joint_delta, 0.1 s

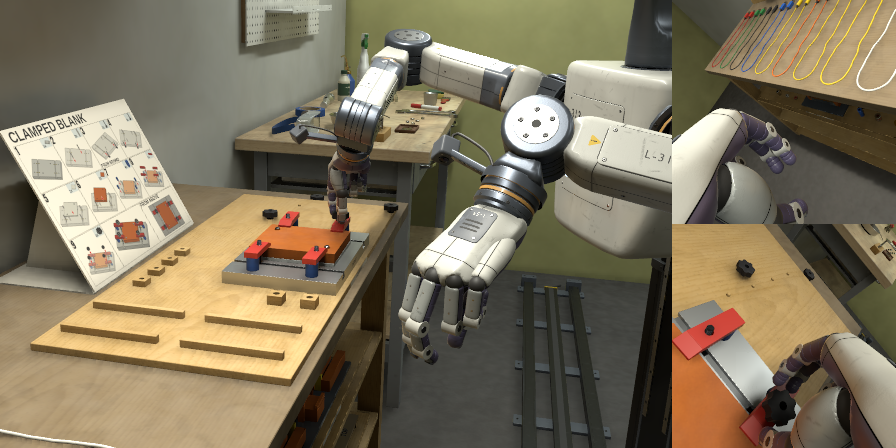R joints 109 51 -117 117 81 -109 157, 454 -322 89, -1 -2 -100, -7 -100 2, 40, tips 15 19 124, 24 74 125, 6 75 125, -10 41 60, -22 41 54. L joints 92 81 -82 120 58 -84 71, 505 413 166, 4 0 -100, -85 -53 -4, 32, tips 15 -23 124, 23 -70 126, 6 -70 125, -10 -40 66, -22 -39 59. Torso joints 664. Base. Camera 752 1081 494, -20 -94 -29, -98 20 3

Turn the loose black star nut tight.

R509511490527466513455499t500500500i500500500m500499500r500500502l500499504 L500500500501500500500499t500500500m500500500r500500500l500500499 B500500500
